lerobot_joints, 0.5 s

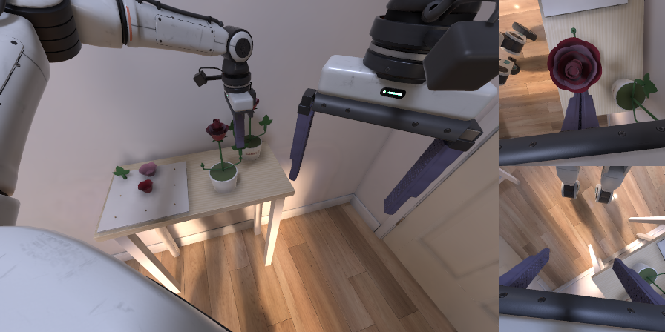R joints 113 13 -82 94 -66 100 -95, 372 0 300, 0 0 -100, 0 100 0, 128. L joints -59 145 47 78 121 -74 -18, 548 276 170, 1 0 -100, 73 68 0, 1. Torso joints 356. Base. Camera 143 37 521, 64 33 -69, 45 -89 0
{"right_j1.pos": 113.4, "right_j2.pos": 13.0, "right_j3.pos": -82.3, "right_j4.pos": 94.5, "right_j5.pos": -65.8, "right_j6.pos": 100.4, "right_j7.pos": -94.6, "right_grip.pos": 100, "left_j1.pos": -58.8, "left_j2.pos": 145.5, "left_j3.pos": 47.5, "left_j4.pos": 77.6, "left_j5.pos": 120.8, "left_j6.pos": -74.4, "left_j7.pos": -17.9, "left_grip.pos": 1, "t1.pos": 355.9, "forward.pos": 0.0, "left.pos": 0.0, "turn_left.pos": 0.0}

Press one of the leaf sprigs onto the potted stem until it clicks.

{"right_j1.pos": 113.4, "right_j2.pos": 13.0, "right_j3.pos": -82.3, "right_j4.pos": 94.5, "right_j5.pos": -65.8, "right_j6.pos": 100.4, "right_j7.pos": -94.6, "right_grip.pos": 100, "left_j1.pos": -60.2, "left_j2.pos": 145.9, "left_j3.pos": 46.9, "left_j4.pos": 77.8, "left_j5.pos": 120.1, "left_j6.pos": -73.0, "left_j7.pos": -17.4, "left_grip.pos": 0, "t1.pos": 355.9, "forward.pos": 0.0, "left.pos": 0.0, "turn_left.pos": 0.0}
